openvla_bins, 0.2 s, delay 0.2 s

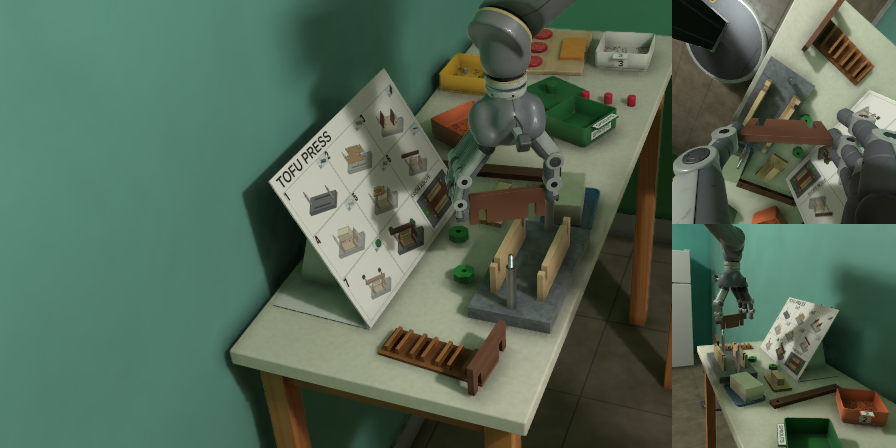R 269 -50 1481, 12 82 55, -99 13 1, 114, tips 0 -67 180, 30 78 178, 0 70 180, -30 79 178. Base. Camera 1015, -12 -82 -55

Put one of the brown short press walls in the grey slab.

146 120 150 132 151 144 165 128 128 128 128 128 128 128 128 128 128 128 128 128 128 128
